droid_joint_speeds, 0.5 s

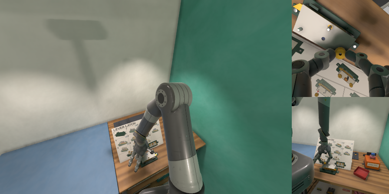R joints 2 32 21 133 -40 23 -92, 419 117 77, 0 0 -100, -71 70 0, 18, tips 0 -22 175, 30 108 170, 0 20 177, -30 108 169. Torso joints 818. Base. Camera 28 143 906, 82 -13 -56, -15 -99 0

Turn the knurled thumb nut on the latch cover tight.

[-0.19, -0.03, -0.20, 0.00, 0.30, -0.06, 0.77, 0.84, 0.000, -0.021, 0.005, 0.000, 0.013, -0.008, 0.000, 0.032, 0.010, 0.000, 0.013, -0.008, 0.000, 0.000, 0.000, 0.000]
